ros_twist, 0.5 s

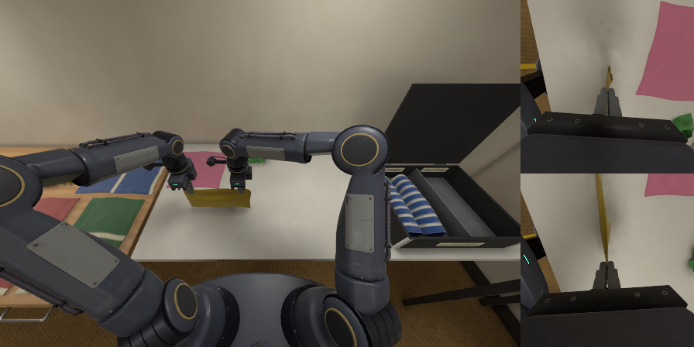R 443 75 144, 0 0 -100, 100 1 0, 2. L 441 270 143, 0 1 -100, 100 0 0, 2. Base. Head 0 49. Camera 51 1 686, 66 0 -75, 0 -100 0

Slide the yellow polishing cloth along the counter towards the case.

right_twist: {linear: {x: 0.074, y: -0.202, z: 0.003}, angular: {x: 0.00, y: 0.00, z: 0.00}}
right_gripper: {position: 0.000}
left_twist: {linear: {x: 0.075, y: -0.201, z: 0.004}, angular: {x: 0.00, y: 0.00, z: 0.00}}
left_gripper: {position: 0.000}
cmd_vel: {linear: {x: 0.000, y: 0.000}, angular: {z: 0.000}}
head: {pan: 0.00, tilt: 0.00}
